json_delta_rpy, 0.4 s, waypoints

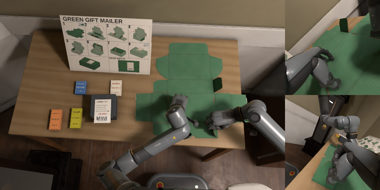R 395 -85 53, -17 29 -94, 3 96 29, 2, tips 17 20 108, 23 32 83, 6 44 75, -13 40 67. L 501 48 18, 0 -1 -100, -97 24 0, 44, tips 17 -6 123, 27 -89 123, 6 -44 75, -13 -40 67. Base. Camera 124 204 1213, 35 2 -94, 3 -100 -2

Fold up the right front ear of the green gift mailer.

{"right": {"position": {"x": 0.8, "y": 19.5, "z": -16.1}, "rotation": {"roll": -10.3, "pitch": -0.1, "yaw": 1.8}, "grip": 0.01, "thumb": {"thumb_x": 0.2, "thumb_y": 0.6, "thumb_z": 0.6}, "index": {"index_x": 0.4, "index_y": -0.2, "index_z": 0.8}, "middle": {"middle_x": 0.0, "middle_y": 0.0, "middle_z": 0.1}, "ring": {"ring_x": 0.0, "ring_y": 0.0, "ring_z": 0.4}}, "left": {"position": {"x": 0.5, "y": 0.9, "z": -13.3}, "rotation": {"roll": -0.2, "pitch": -1.1, "yaw": 0.5}, "grip": 0.31, "thumb": {"thumb_x": 5.5, "thumb_y": -9.7, "thumb_z": 0.9}, "index": {"index_x": 0.0, "index_y": 0.2, "index_z": -0.6}, "middle": {"middle_x": 0.0, "middle_y": 0.0, "middle_z": -0.2}, "ring": {"ring_x": 0.5, "ring_y": 0.7, "ring_z": 0.7}}}
